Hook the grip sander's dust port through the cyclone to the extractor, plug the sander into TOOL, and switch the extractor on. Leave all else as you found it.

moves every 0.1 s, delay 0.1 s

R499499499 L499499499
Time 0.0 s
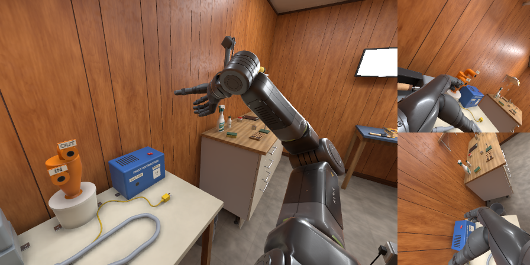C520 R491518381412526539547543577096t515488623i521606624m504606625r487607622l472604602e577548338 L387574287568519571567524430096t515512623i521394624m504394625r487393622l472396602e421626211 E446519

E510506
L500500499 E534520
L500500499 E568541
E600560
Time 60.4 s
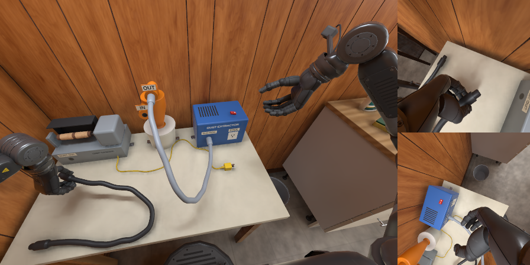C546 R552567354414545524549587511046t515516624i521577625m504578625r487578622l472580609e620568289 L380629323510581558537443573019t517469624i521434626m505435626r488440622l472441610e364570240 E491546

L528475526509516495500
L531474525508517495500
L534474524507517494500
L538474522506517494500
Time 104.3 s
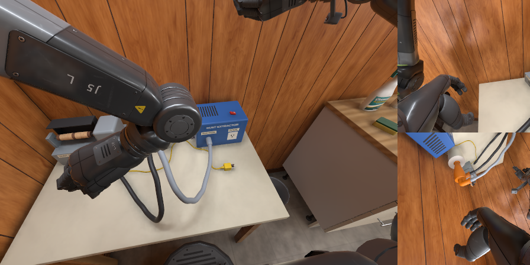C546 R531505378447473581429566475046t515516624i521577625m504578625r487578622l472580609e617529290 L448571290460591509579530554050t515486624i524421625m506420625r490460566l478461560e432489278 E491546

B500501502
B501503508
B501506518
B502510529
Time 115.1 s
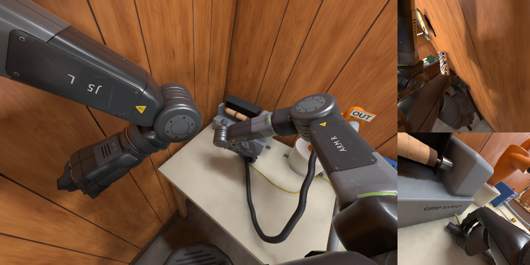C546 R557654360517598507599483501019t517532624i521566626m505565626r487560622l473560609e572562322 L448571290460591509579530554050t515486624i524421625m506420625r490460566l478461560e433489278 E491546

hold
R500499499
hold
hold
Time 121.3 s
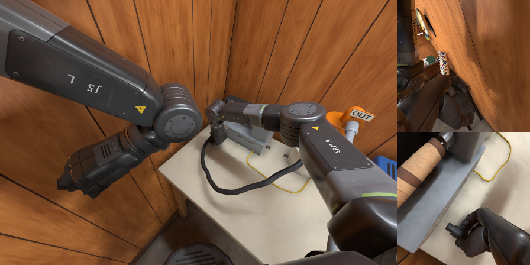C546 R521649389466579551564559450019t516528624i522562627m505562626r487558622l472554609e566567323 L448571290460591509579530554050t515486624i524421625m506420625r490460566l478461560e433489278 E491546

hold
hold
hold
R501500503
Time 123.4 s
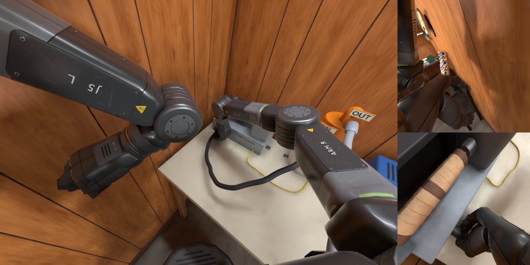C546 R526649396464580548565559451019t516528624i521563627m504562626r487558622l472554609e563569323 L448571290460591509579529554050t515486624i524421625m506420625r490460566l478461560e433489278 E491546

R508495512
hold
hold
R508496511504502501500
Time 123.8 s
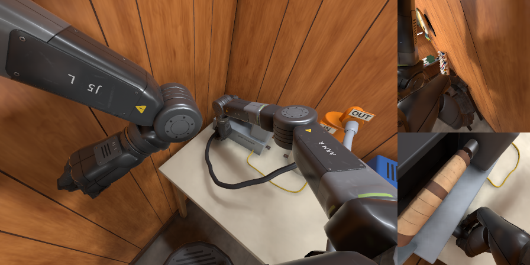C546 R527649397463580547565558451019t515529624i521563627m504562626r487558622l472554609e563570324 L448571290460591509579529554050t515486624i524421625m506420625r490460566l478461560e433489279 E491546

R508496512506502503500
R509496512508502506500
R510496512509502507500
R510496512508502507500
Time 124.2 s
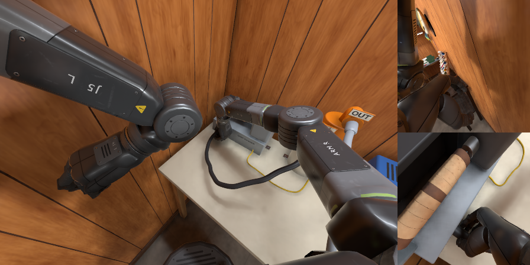C546 R527649397459575552561565454019t515529624i521563627m504562626r487558622l472554609e569570323 L448571290460591509579529554050t515486624i524421625m506420625r490460566l478461560e433489279 E491546

R509495512507502505500
R509494512505502503500
hold
R506494510
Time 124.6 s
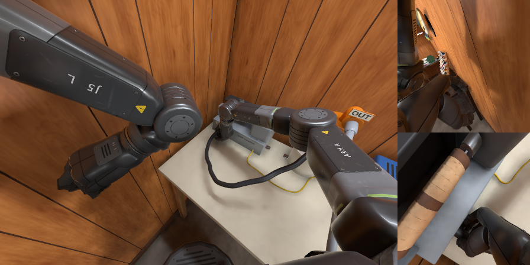C546 R527649398454569555556571458019t514529624i521563627m504562626r487558622l471554609e573570322 L448571290460591509579529554050t515486624i524421625m506420625r490460566l478461560e433489279 E491546

hold
R506494509
R504496507
R501497503
R499498500
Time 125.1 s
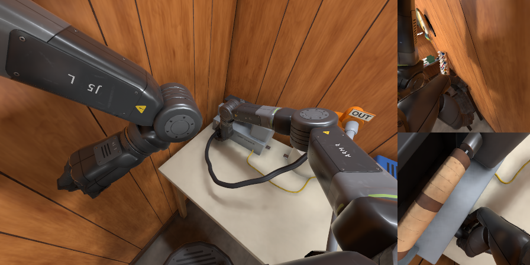C546 R527650397454569556556571458019t515529624i522563627m504562626r487558622l471554609e574570321 L448571290460591509579529554050t515486624i524421625m506420625r490460566l478461560e433489278 E491546

R497499498
R497499497
hold
hold
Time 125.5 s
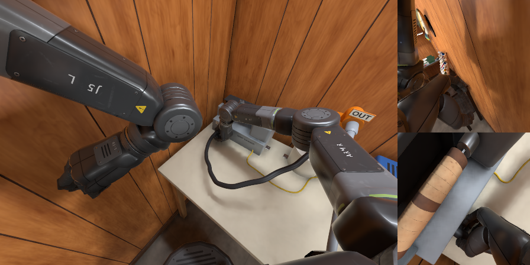C546 R526650396454568557556572459019t516529624i522563627m505562626r487558622l472554609e574569320 L448571290460591509579530554050t515486624i524421625m506420625r490460566l478461560e433489278 E491546

Rt507551471i497467485
Rt504542480i498475489m500489494r500500499l500504501
Rt501513496i499497497m499504498r500511500l499515501
R497499499500501500500t499490500i499512498m499514499r500517500l500523500
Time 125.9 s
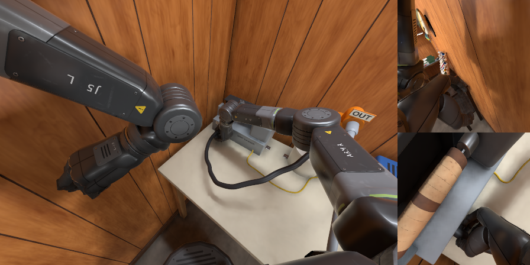C546 R526650396454568557556572459019t516528624i526563627m505562626r487560622l472556609e574570320 L448571290460591509579530554050t515486624i524421625m506420625r490460566l478461560e433489278 E491546

Rt498486500i495515498m499514499r500516500l499521500
R498499498t499483501i498513499m500513500r500512500l499517500
Rt500491500i498506500m500505500r500505500l501508499
Rt500499500i499501500r500501500l500502499
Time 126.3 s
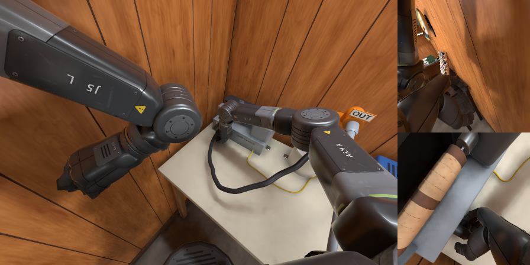C546 R526650396455568557556572458048t515515624i522578625m504578625r487578622l472579610e574570321 L448571290460591509579530554050t515486624i524421625m506420625r490460566l478461560e433489278 E491546

Ri499498500m500498500
Rm500499500
hold
hold
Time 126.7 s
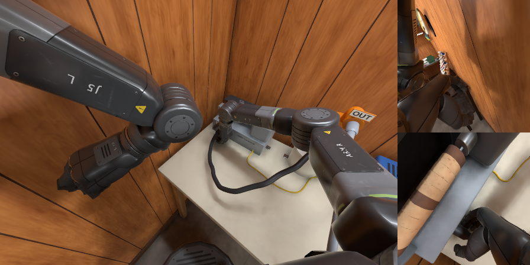C546 R526650396455568557556572458046t515516624i521577625m504577625r487578622l472580609e574570321 L448571290460591509579530554050t515486624i524421625m506420625r490460566l478461560e433489278 E491546

hold
R502493492
R504485485500499499500e517486498
R507475476501498498500e526478496
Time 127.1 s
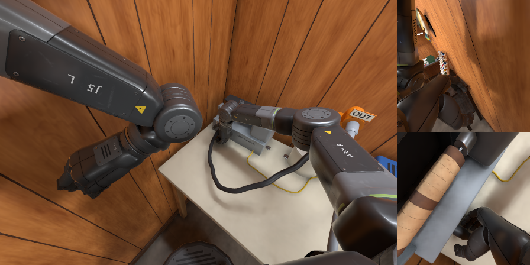C546 R527648394455568557556572458046t515516624i521577625m504578625r487578622l472580609e578567320 L448571290460591509579530554050t515486624i524421625m506420625r490460566l478461560e433489278 E491546

R508467470501497496500
R509459467498497491500
R506454468495497487500
R501449472493498485500
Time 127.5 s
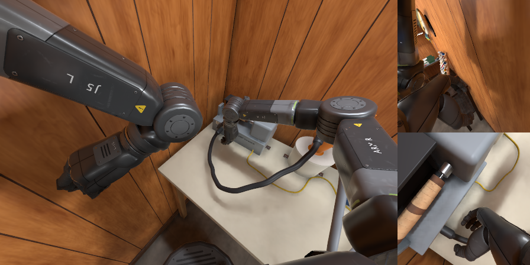C546 R530634382459573555564566460046t515516624i521577625m504578625r487578622l472580609e586555318 L448571290460591509579530554050t515486624i524421625m506420625r490460566l478461560e433489278 E491546

R497447476492498484500
R494445480493497486500
R493445481495495489500
R495446479499492493500e502470495
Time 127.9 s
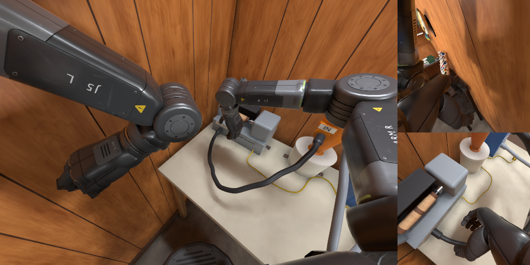C546 R530613373473584546577548457046t515516624i521577625m504578625r487578622l472580609e584542319 L448571290460591509579530554050t515486624i524421625m506420625r490460566l478461560e433489278 E491546

R498447475502489497500e513469489
R503452470505486500500
R507455466508485502500
R512459462509485503500
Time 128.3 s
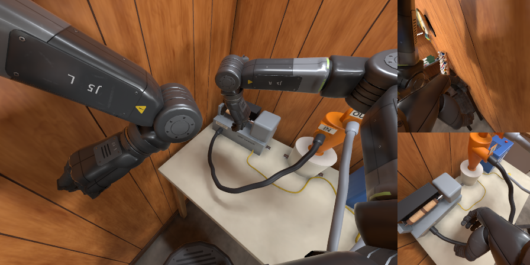C546 R530593362468583545584547474046t515516624i521577625m504578625r487578622l472580609e593532312 L448571290460591509579530554050t515486624i524421625m506420625r490460566l478461560e433489278 E491546

R514462460510485504500
R516464459510485504500
R518465459510486503500
R519467462509487502500
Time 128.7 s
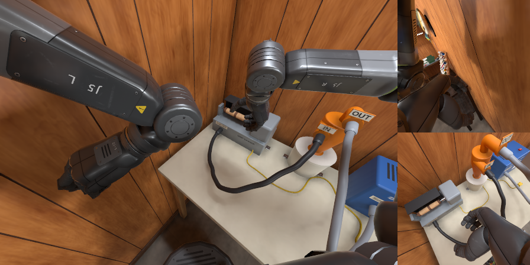C546 R536577346454574549585553499046t515516624i521577625m504578625r487578622l472580609e611530297 L448571290460591509579530554050t515486624i524421625m506420625r490460566l478461560e433489278 E491546

R518471468508488501500
R514476477506491500500
R510483486504494499500
R504491494501497498500
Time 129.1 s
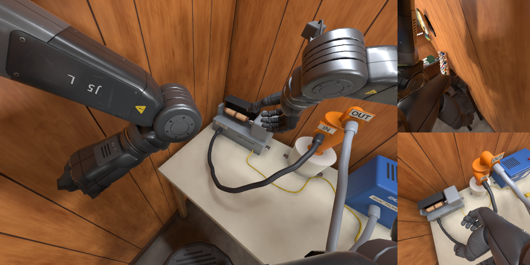C546 R543566334446568549583553518046t515516624i521577625m504578625r487578622l472580609e620532286 L448571290460591509579530554050t515486624i524421625m506420625r490460566l478461560e432489278 E491546

R500496499
hold
hold
hold
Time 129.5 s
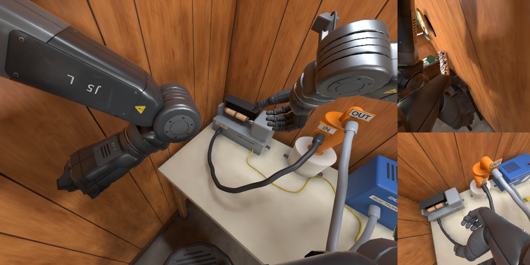C546 R544564333446569548583552519046t515516624i521577625m504578625r487578622l472580609e621532285 L448571290460591509579530554050t515486624i524421625m506420625r490460566l478461560e433489278 E491546

hold
B500499498
B499497490
B498493479
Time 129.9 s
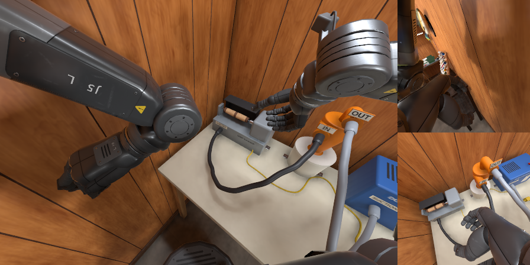C546 R544564333446569548583552519046t515516624i521577625m504578625r487578622l472580609e621532285 L448571290460591509579530554050t515486624i524421625m506420625r490460566l478461560e433489279 E491546

B497489468
B496485458
B495482448
B494479440
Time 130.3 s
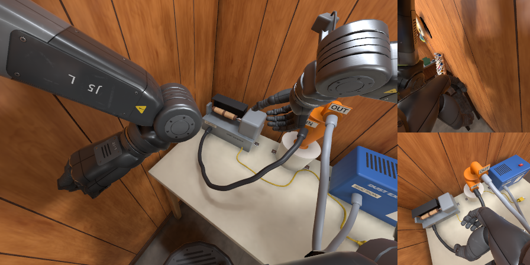C546 R544564333446569548583552519046t515516624i521577625m504578625r487578622l472580609e623532282 L448571290460591509579529554050t515486624i524421625m506420625r490460566l478461560e435489279 E491546

B493477433
B492475426
B492473422
B491472418
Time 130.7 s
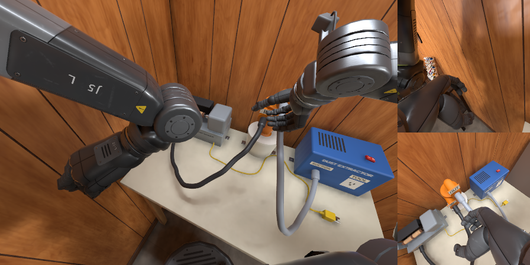C546 R544564333446569548583552519046t515516624i521577625m504578625r487578622l472580609e624532281 L448571290460591509579530554050t515486624i524421625m506420625r490460566l478461560e436489280 E491546

B491472418
B491472417
B492473420
B492474424
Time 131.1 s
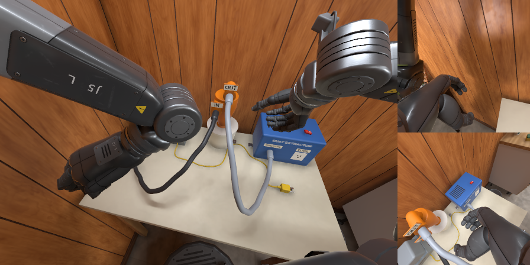C546 R544564333446569548583552519046t515516624i521577625m504578625r487578622l472580609e623532281 L448571290460591509579530554050t515486624i524421625m506420625r490460566l478461560e435489280 E491546

B492476430
B493478436
B494480443
B495483451
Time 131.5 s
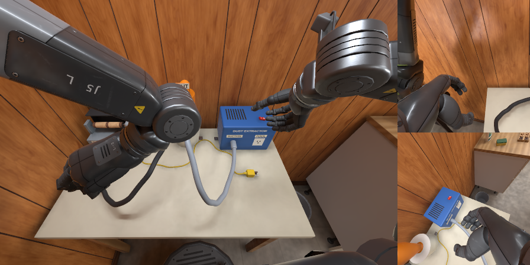C546 R544564333446569548583552519046t515516624i521577625m504578625r487578622l472580609e622532283 L448571290460591509579530554050t515486624i524421625m506420625r490460566l478461560e434489279 E491546

B496487461
B498491471
B499494483
R497499500500500500500
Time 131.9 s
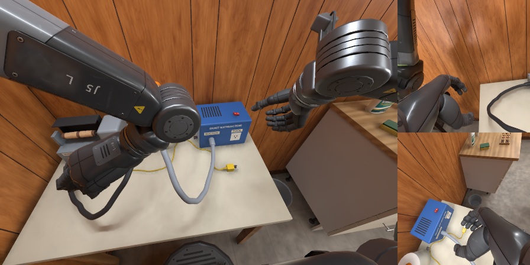C546 R543564333446569548583552519046t515516624i521577625m504578625r487578622l472580609e620532285 L448571290459591509579530554050t515486624i524421625m506420625r490460566l478461560e432489279 E491546

hold
hold
hold
hold
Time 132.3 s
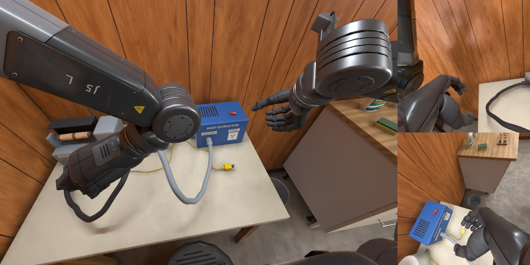C546 R544564333446569548583552519046t515516624i521577625m504578625r487578622l472580609e621532285 L448571290460591509579529554050t515486624i524421625m506420625r490460566l478461560e433489278 E491546

hold
Rt500499501i500503501
Rt500491501i501511502m500506501r500491497l501497500
Rt500481501i502520501m501516502r501476485l503482496
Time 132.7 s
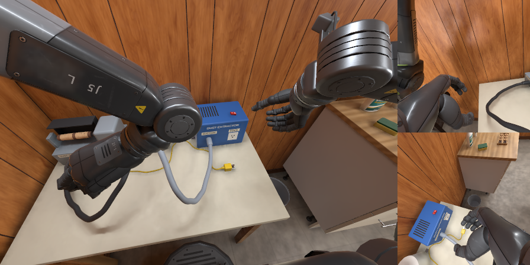C546 R544564333446568548583552519048t515515625i521579626m504578625r487578622l472580609e620532285 L448571290460591509579530554050t515486624i524421625m506420625r490460566l478461560e432489278 E491546

Rt500476499i502521500m502524501r502463461l506462479
Rt500480497i502518497m502523499r502474454l505462458
Rr501487464l502479457
Rl501495475
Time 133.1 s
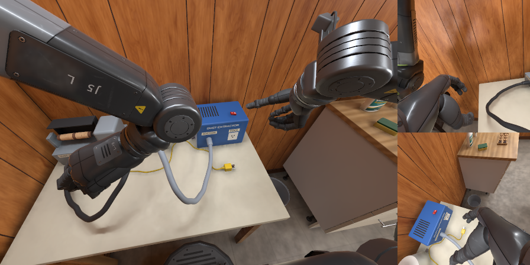C546 R544564333446569548583552519096t515490624i523603625m506603626r489541579l478538578e621532285 L448571290460591509579530554050t515486624i524421625m506420625r490460566l478461560e433489278 E491546

Rr501499495l501501492
Rr501500498l501500498
Rt500504501i500499500m500499500r500501496l500501497
R499504502500502500500t500512502i500493501m500493500
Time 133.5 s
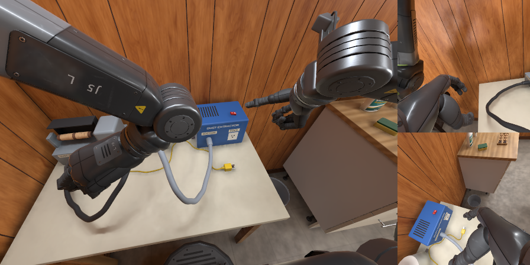C546 R544564333446569548583552519096t515488623i523604625m506607625r490540569l479538562e621532285 L448571290460591509579530554050t515486624i524421625m506420625r490460566l478461560e432489278 E491546

R499512505499505499500t500518501i500489500m500488500r500500498
R500523509497510498500m500488500
R501532513496514498500t500511500m500488500l501500500
R501538516496517498500t500507500i501494499m500488500
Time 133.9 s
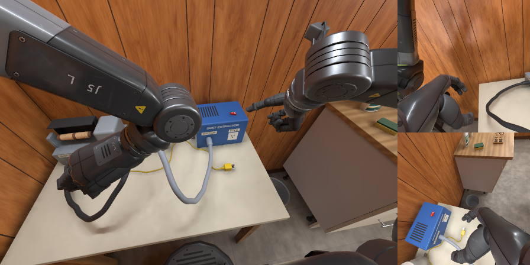C546 R544571336452571552585551509073t515506624i523592626m506594625r490540566l478539560e617533291 L448571290460591509579530554050t515486624i524421625m506420625r490460566l478461560e432489278 E491546

R500541516496518498500t500507500i500489500m501488500
R500541513496519497500t501512500i500495501m500498500r500500499l500500499e480505525
R500541511495519497500t501500500i500499500m500501500r500500499l500500499e479505524
R498539510495519498500t500499500i500497500m500497500r499500500l500499500
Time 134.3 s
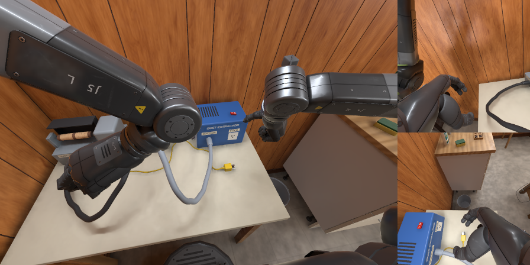C546 R546589343469575558586548483054t515516624i524585626m506584625r490540566l479539559e609536301 L448571290460591509579530554050t515486624i524421625m506420625r490460566l478461560e433489278 E491546

R497539509495519498500t501512498i500491499m500490498r500500499l500500499
R497538507496519497500t500499500i500500499m500499500r500500501l501500500
R496536506496519497500t500498500i500499500m500499500l500500501
R495535504495519498500m500502501r500500501l500500501
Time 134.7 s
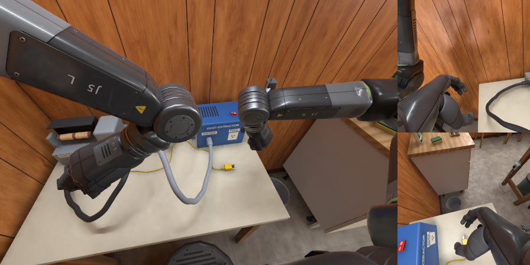C546 R546606347488580558579543457047t516519624i524581625m506580625r490540566l479539559e599542310 L448571290460591509579530554050t515486624i524421625m506420625r490460566l478461560e433489278 E491546

R494534503495519498500
R493532502496518498500
R491530501496518498500
R490528499495519498500
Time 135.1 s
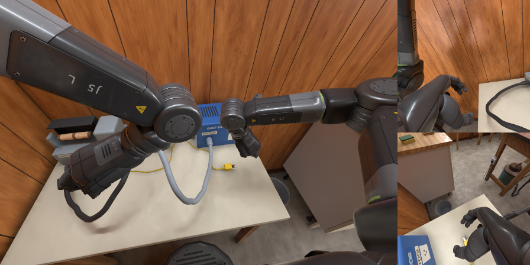C546 R544621348506584554566537435052t515513624i524580625m506580625r490540566l478539560e590550317 L448571290460591509579530554050t515486624i524421625m506420625r490460566l478461560e433489278 E491546

R489527498495519498500
R488524498496518498500
R487522498496518497500e475516508
R486520497495519497500e475514507
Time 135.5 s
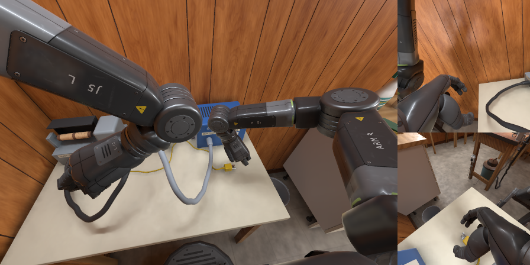C546 R541632347522587544546530417052t515513624i524580625m506580625r490540566l478539560e579558321 L448571290460591509579530554050t515486624i524421625m506420625r490460566l478461560e433489278 E491546

R485519496495519498500
R484516496496518498500
R484512496496516498500
R487508496497513499500
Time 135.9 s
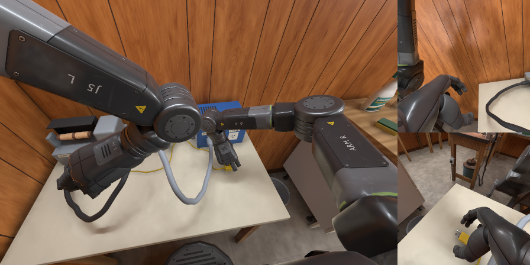C546 R535640346536589530523523405052t515513624i524580625m506580625r490540566l478539560e569564323 L448571290460591509579530554050t515486624i524421625m506420625r490460566l478461560e433489278 E491546

R491505497498510499500
R495502498
R498501498500502500500
R499499499
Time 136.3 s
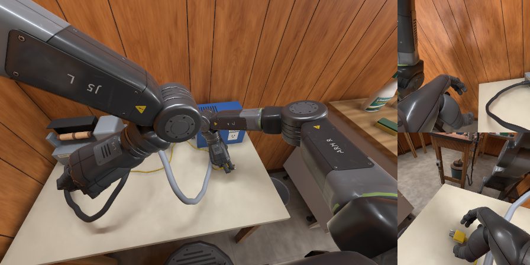C546 R532642345540589523512520403052t515513624i524580625m506580625r490540566l478539560e566566323 L448571290460591509579530554050t515486624i524421625m506420625r490460566l478461560e433489278 E491546

hold
Rt500502500i500499500m500499500
R500504499t500506500i500495500m500495500
R501512499499500499500
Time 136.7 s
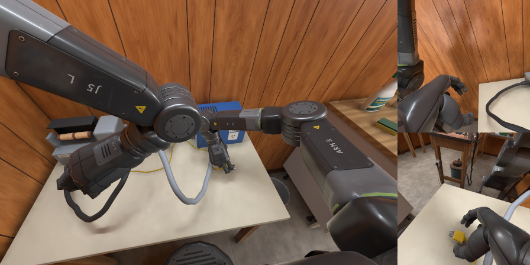C546 R532643345540589523511520403049t515515624i524579625m506579625r490540566l478539560e566567323 L448571290460591509579530554050t515486624i524421625m506420625r490460566l478461560e433489278 E491546

R501520499t500505500i500495500m500495500
R500523500t500504500i500495500m500495500
R500521499500500499500i500495500m500495500
R500516499t500503500i500495500m500495500
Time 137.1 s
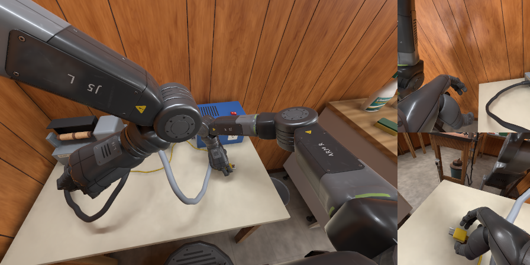C546 R532652345541589521511518402037t515521624i524572625m506572625r490540566l478539560e563572322 L448571290460591509579530554050t515486624i524421625m506420625r490460566l478461560e433489278 E491546

R500510499t500503500i500495500m500495500
Rt500504500i500495500m500495500
Ri500495500m500495500
Rt500504500i500495500m500495500
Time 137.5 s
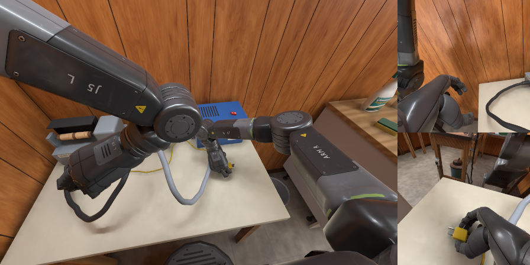C546 R532655345541588522511518402028t516524624i524566625m506567625r490540566l478539560e562574322 L448571290460591509579530554050t515486624i524421625m506420625r490460566l478461560e433489278 E491546

Rt499499500i500495500m500501500
Ri500494500m500501500
Rt500511498i499495498m500494498r500500499l500500499
Rt502525493i498490496m500488496r500500497l501500497
